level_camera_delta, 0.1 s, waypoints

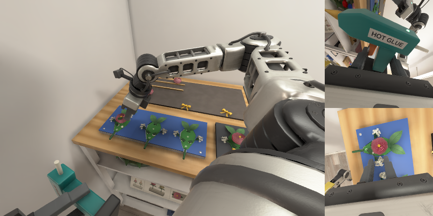R -124 344 372, -40 91 10, 24 0 97, 25. L -151 305 85, 69 17 70, 12 -99 13, 53. Base. Head -46 40. Camera 1279, 0 64 77, 100 0 0

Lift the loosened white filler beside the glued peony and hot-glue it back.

R501502496500500500496 L500499500500500500499 B500500500
